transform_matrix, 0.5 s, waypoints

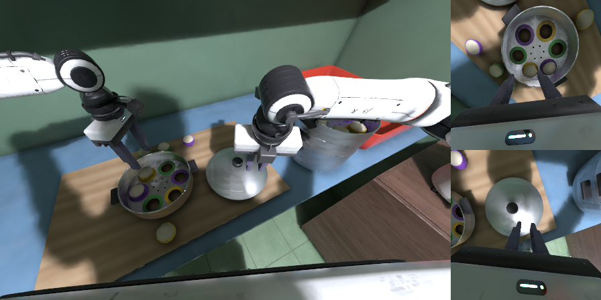R 385 -107 124, 20 -3 -98, -14 -99 0, 24. L 454 241 113, 0 0 -100, -99 16 0, 62. Base. Head -4 50. Camera 146 -5 490, 64 -5 -77, -7 -100 0
right matrix: 0.970 -0.135 0.203 0.385 -0.132 -0.991 -0.030 -0.107 0.205 0.002 -0.979 0.124; gripper: 0.024
left matrix: -0.157 -0.988 0.002 0.454 -0.988 0.157 -0.002 0.241 0.002 -0.002 -1.000 0.113; gripper: 0.062
base: 0.000 0.000 0.000
head: -0.070 0.873

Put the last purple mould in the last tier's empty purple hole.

right matrix: 0.970 -0.135 0.201 0.386 -0.132 -0.991 -0.029 -0.108 0.203 0.002 -0.979 0.124
left matrix: -0.043 -0.999 0.000 0.557 -0.999 0.043 -0.001 0.152 0.001 0.000 -1.000 0.115
